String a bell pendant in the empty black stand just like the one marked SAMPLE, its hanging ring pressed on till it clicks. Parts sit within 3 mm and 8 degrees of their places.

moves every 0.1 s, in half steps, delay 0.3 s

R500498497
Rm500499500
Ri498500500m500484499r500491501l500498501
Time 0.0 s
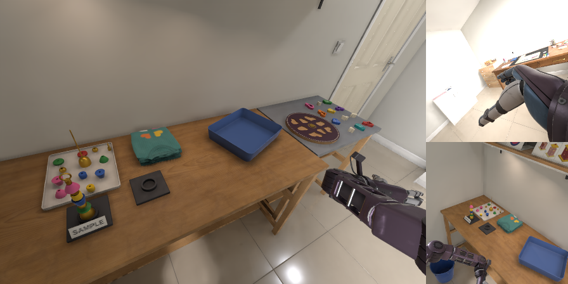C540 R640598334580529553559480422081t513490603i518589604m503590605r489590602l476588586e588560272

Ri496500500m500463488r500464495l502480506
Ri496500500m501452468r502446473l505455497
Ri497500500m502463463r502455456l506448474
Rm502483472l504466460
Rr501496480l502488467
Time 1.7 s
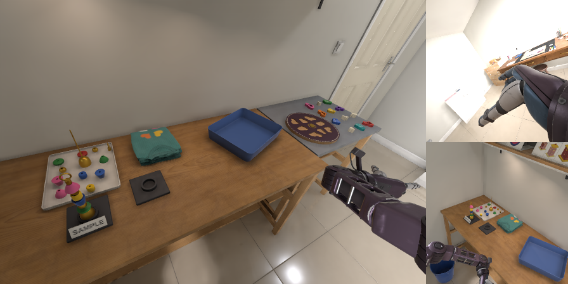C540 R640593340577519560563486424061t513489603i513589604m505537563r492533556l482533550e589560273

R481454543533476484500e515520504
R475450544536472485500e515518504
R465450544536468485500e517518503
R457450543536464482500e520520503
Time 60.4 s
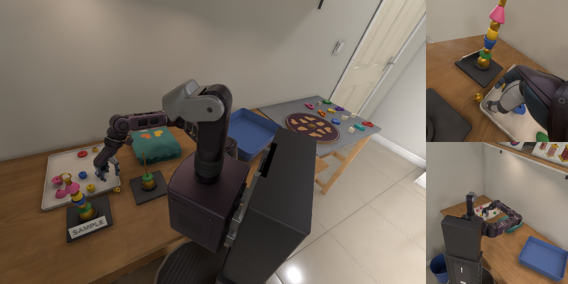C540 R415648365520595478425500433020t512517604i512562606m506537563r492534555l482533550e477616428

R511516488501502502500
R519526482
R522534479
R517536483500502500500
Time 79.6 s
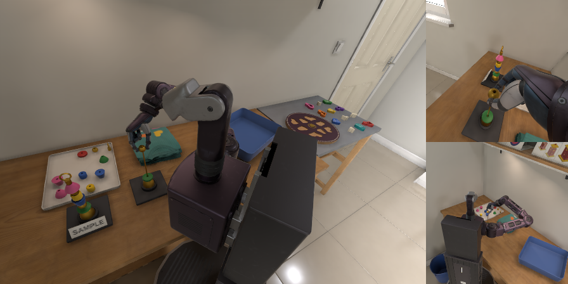C540 R448611368523587457412500452011t513523605i513554605m506538553r492536548l482535543e504600439

R500508497
hold
hold
hold
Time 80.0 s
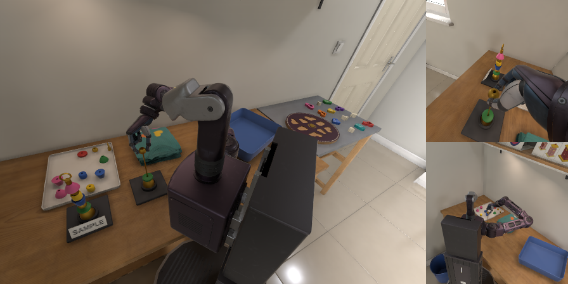C540 R448613368523587457412500452011t513523605i513554605m506538553r492536548l482535543e505601439

R499512498
R499526498
R500540497
R500550497
R500564497
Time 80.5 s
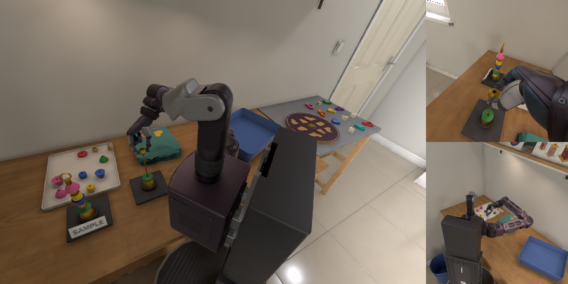C540 R448614368523587457412500452011t513523605i513554605m506538553r492536548l482535543e505602439

R500574500
R502574499
R500566497
R500556497
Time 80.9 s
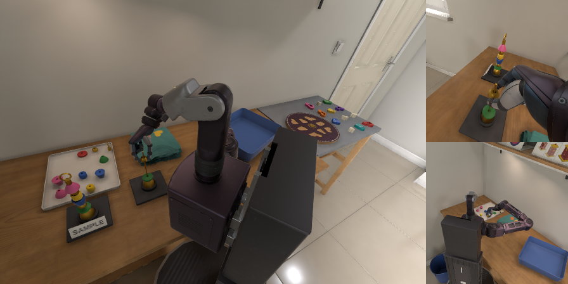C540 R448625368523587457412500452011t513523605i513554605m506538553r492536548l482535543e508607439

R499544498e506512498
R500530500e507506500
R500518500e504502499
R500508497
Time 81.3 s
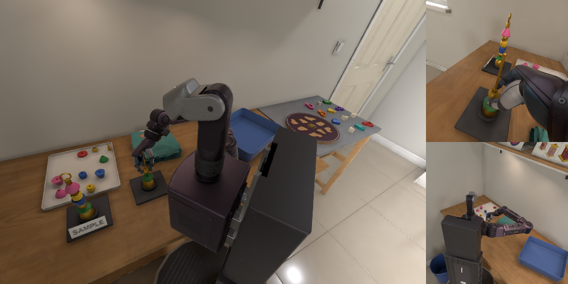C540 R448639368523587457412500452011t513523605i513554605m506538553r492536548l482535543e510613439

hold
hold
hold
Rt500504499i500496499
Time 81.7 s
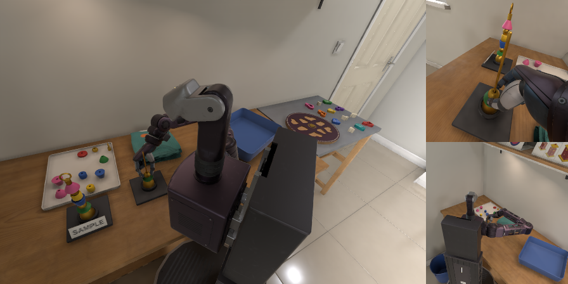C540 R448644368523587457412500452011t513523605i513554605m506538553r492536548l482535543e511614439

Rt501500500i500499500
Rt500498500i500502500
Rt500496500i500504500
Rt499490500i500511500m500500502r500500501l500500501
Rt499489500i500512500m500499505r500498503l500499503
Rt500492500m500500505r500498505
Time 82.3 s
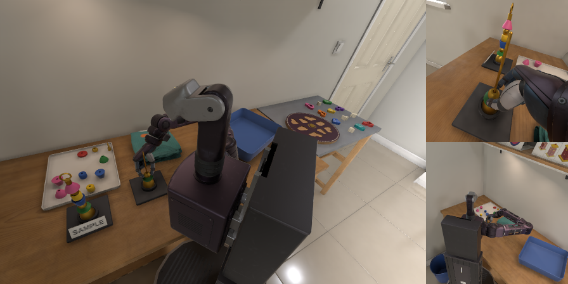C540 R449644368523587457412500452013t513521605i512556605m506538553r492536548l482535543e511614439

Ri500504500m499500505r500500504l501499504
Rm499500504r500500503l501499503
Rm500499504r500500503l500499503
Rr500500502l500499502
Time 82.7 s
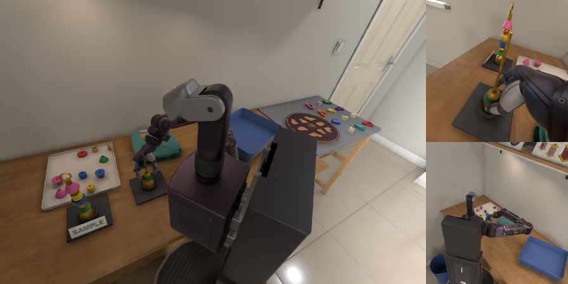C540 R449644368523587457412500452029t512511605i512568605m506537558r492534551l482534546e511614439

Rm500500501r500500502
R498498504l500500501
R492492513
R482488523500502500500
R469484529502508499500
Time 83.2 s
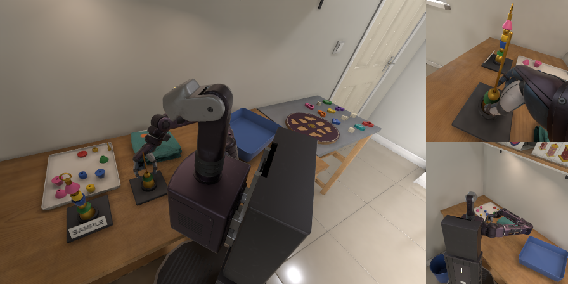C540 R449644368523587457412500452030t513510605i512568606m505536562r492534555l482532549e511614439

R459486532502516499500
R448490530503526500500
R442496526503532500500
R441498520503532500500
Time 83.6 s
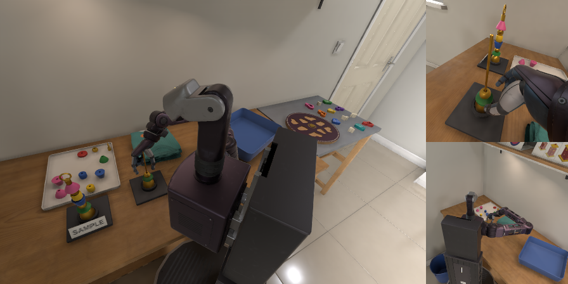C540 R445641373523587457411500454030t513510605i512568606m505537562r492534556l482533550e511613439

R438500517501534502500
R437502518501534502500
R437504515503534500500
R438504512504534502500
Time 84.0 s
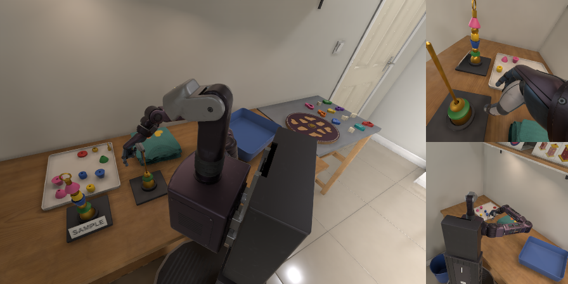C540 R433640379514588454404501473030t513510605i512568606m505537562r492534556l482533550e507612438

R436506511504534502500e461498490
R436506511503534500500e461496490
R440506508503532500500
R444506508503530500500
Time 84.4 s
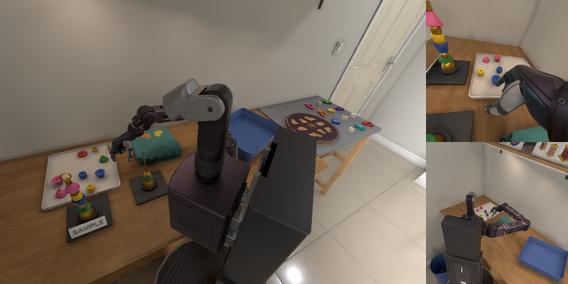C540 R419641383502588453400501498030t513510605i512568606m505537562r492534556l482533550e499613437

R455512502501524502500
R465516495501516502500
R477514492501508502500
hold
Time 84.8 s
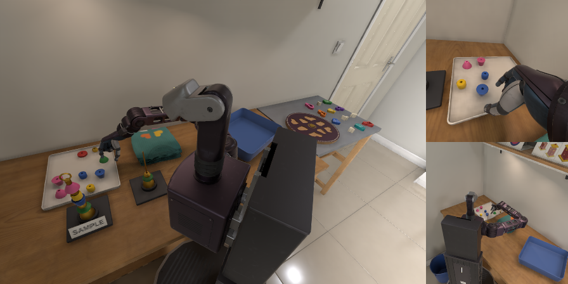C540 R406642386492589455402501521030t513510605i512568606m505537562r492534556l482533550e490613435

hold
R502500499
hold
hold
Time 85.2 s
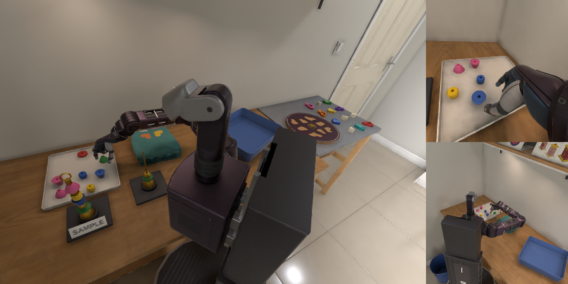C540 R400645385488589456404500528030t513510605i512568606m505537562r492534556l482533550e486614433

R499508488
R496518481
R496528473
R495534469
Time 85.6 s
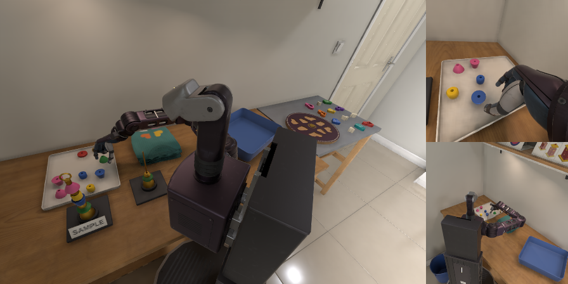C540 R400645385487589456404500528030t513510605i512568606m505537562r492534556l482533550e486615433

R495536472
R495534476
R497524485
R499514491502502499500
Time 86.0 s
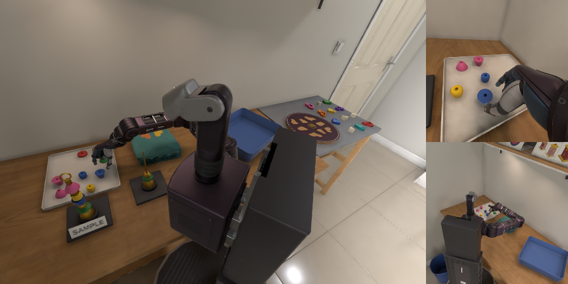C540 R399651381487589456404500528030t513510605i512568606m505537562r492534556l482533550e484618431

R500506493
hold
hold
hold
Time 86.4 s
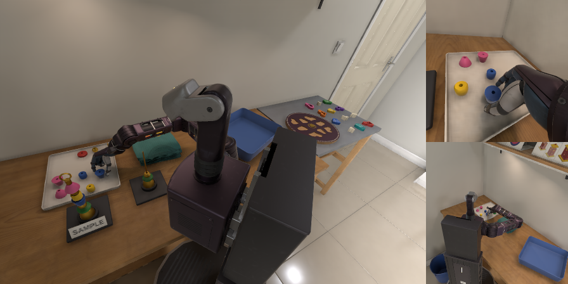C540 R398656377488589457404500528030t513510605i512568606m505537562r492534556l482533550e482621429

hold
R500498497
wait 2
Rt500505500i500495500
hold
Rt500505500i500495500
Rt500504500i500494500
Rt500504500i500494500
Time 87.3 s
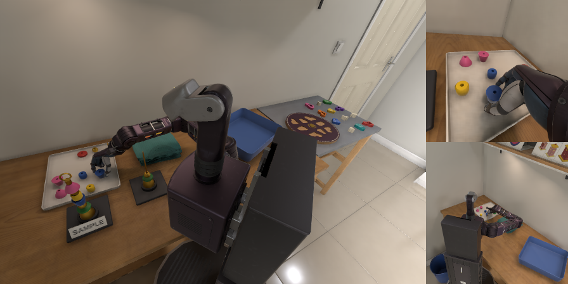C540 R398656377488589457404501529027t513512605i512566606m505537562r492534556l482533550e481622429

Rt500504500i500494500
Rt500505500i500494500
Rt500501499i500497499
Rt500506499i501493498m500500499r500500499l501500499
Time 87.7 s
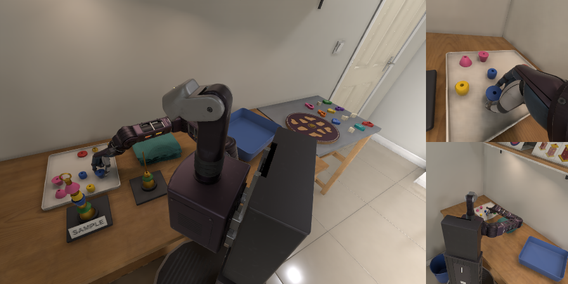C540 R398656377488589457404501529019t513517605i513560606m505537562r492534556l482533550e481622429

Rt500509498i501491497m500500497r500500497l501500498
Ri501492498
Rm500500497l501500498
Rm500500497r500500498l501500498
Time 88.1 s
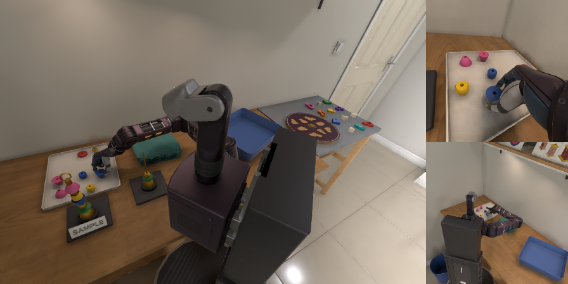C540 R398656377488589457404501529017t513517604i513557605m505537562r492534555l482533550e481622429

Rr500500498
Rm500500497r500500498l500500498
R500492497
R503480498m500500498r500500498l500500498
R508466497501498502500
R518454497500494500500m500501498r500501498l500501499e512470514
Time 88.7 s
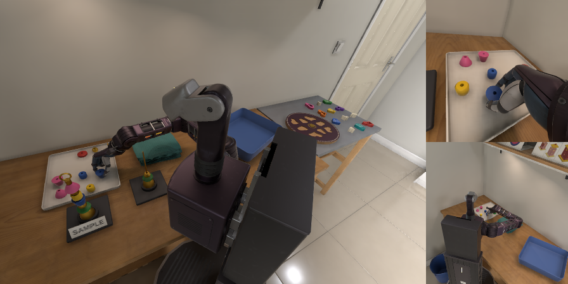C540 R398656377488589457404501529017t513518604i513557605m505537557r492534551l483533546e481622429

R532446500500488500500e519462516
R543438499500478500500
R550434499500470500500
R552438498500466500500r499501499l500501499
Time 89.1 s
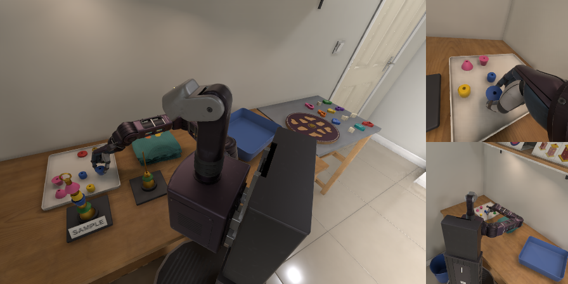C540 R400650377488589457404500527017t513518604i513557605m505537554r492534549l483533544e482618430

R555440498500464500500
R555442498499464498500
R555440498499464498500
R557440497500464500500
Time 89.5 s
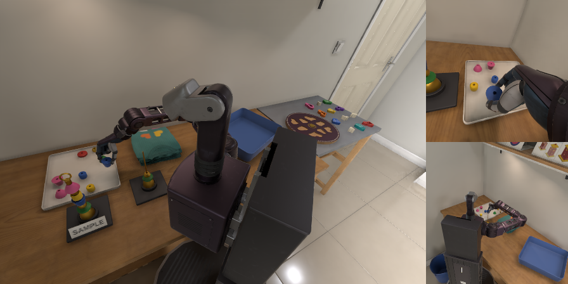C540 R410637377496590456400500508017t513518604i513557605m505538553r492535549l482534544e489610434

R557442497500464500500
R557442497500464500500
R557444497499464498500
R558444496499464498500
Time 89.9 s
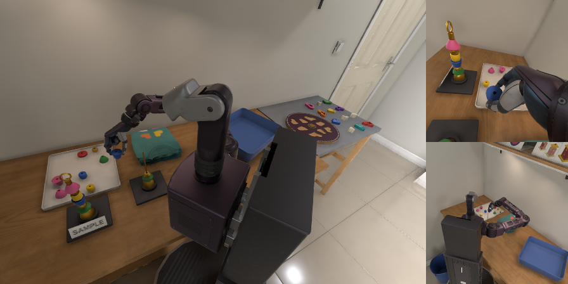C540 R422625377507589456401500483017t513518604i513557605m505538553r491536548l482534543e495606437

R556448492499468498500e514476502
R550456491500472500500e518464502
R542466487500480500500e520462501
R532480483499488498500e518474502
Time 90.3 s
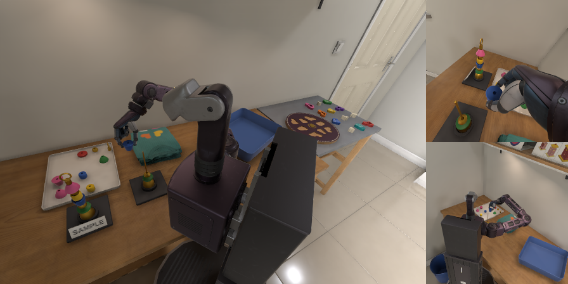C540 R435613376518589459409499458017t513518604i513557605m505538553r491536548l482534543e499602438

R521492485
hold
hold
hold
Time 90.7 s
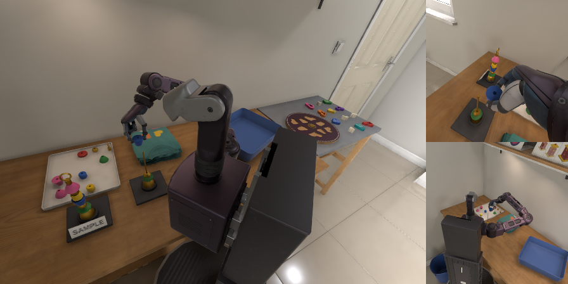C540 R444606374524589462416499445017t513518604i513557605m505538553r491536548l482534543e503595438

hold
R499500496
R503500493
R505500489
R505498489t502509499
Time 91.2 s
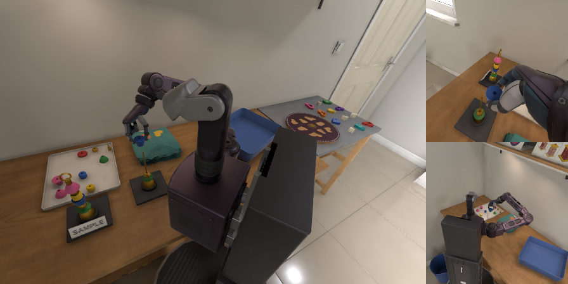C540 R445606373525589462417500445017t513518604i513557605m505538553r491536548l482534543e503595438

R505498489
R505500489
R506500488
R506500488t499509498
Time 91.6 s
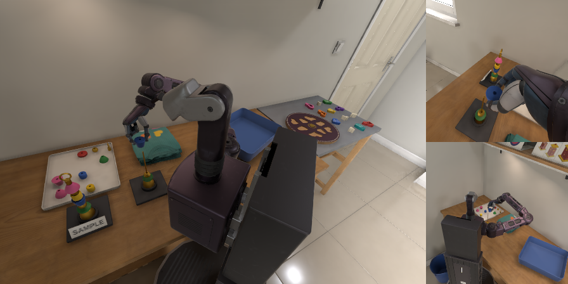C540 R446606372525589462417500445017t513518604i513557605m505538553r491536548l482534543e503595438

R505500489
R505500489
R504500488
R505502489
